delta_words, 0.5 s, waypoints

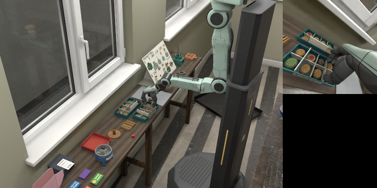R 49 1273 1794, 0 100 -1, -78 1 63, 49, tips 19 22 149, 31 90 150, 8 91 150, -13 49 79. Camera 1321, 0 55 83, 100 1 0

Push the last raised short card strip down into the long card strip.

R left 22 up 32 near 41 tipright 1 open 1t500500500i500501500m500500500r500499501
